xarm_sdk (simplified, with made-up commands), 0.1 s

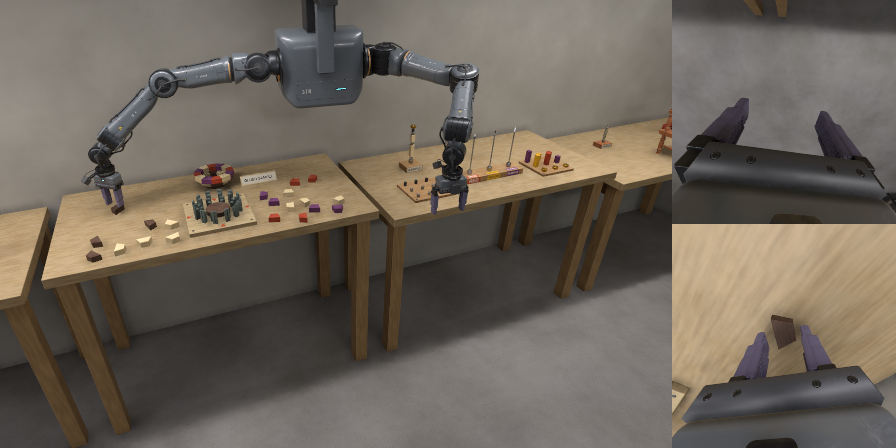R 59 -859 904, 0 0 -100, -52 -85 0, 46. L 534 340 964, 0 0 -100, 0 100 0, 94. Base. Camera 1870 -358 1782, -84 18 -51, 22 97 -2
right.set_servo_cartesian([59.0, -859.2, 904.3, 179.7, 0.0, -31.6])
right.set_gripper_position(415)
left.set_servo_cartesian([533.5, 339.6, 964.4, -180.0, 0.0, -180.0])
left.set_gripper_position(850)
base.move(0.0, 0.0, 0.0)

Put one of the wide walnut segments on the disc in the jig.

right.set_servo_cartesian([57.8, -860.0, 899.3, 179.7, -0.1, -31.8])
left.set_servo_cartesian([533.4, 339.5, 964.7, -180.0, 0.0, -180.0])
base.move(-0.2, 0.0, 0.0)
